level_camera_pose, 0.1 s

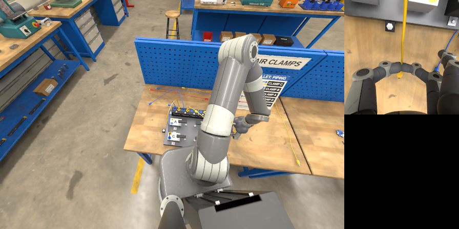R 431 824 357, -13 99 8, 7 -8 99, 0, tips 0 -11 158, 30 95 176, 0 6 160, -30 95 176. Base. Camera 890, 0 85 52, 100 0 0
R608706339487599508507492599000t500500500i500500500m500500500r500500500 B500500500

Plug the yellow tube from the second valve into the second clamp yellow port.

R602703343472595516514488598000t500511493m500480486r500499500
